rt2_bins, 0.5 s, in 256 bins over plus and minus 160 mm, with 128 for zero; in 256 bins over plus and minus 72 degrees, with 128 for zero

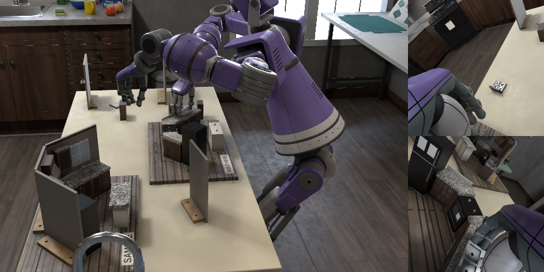R 350 49 107, 3 1 -100, 28 96 2, 56, tips 15 10 124, 24 81 125, 7 81 126, -10 39 58. L 345 421 287, 0 -1 -100, -98 18 0, 15, tips 15 -32 124, 24 -62 126, 7 -62 125, -10 -40 66. Base. Camera -326 1585 831, 32 -84 -44, -93 -36 1

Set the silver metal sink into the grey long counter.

0 128 128 128 128 128 128 103 127 117 129 128 134 128 128 134 129 128 128 128 128 128 128 128 128 128 184 128 133 128 128 123 128 128 123 128 128 128 128 128 128 128
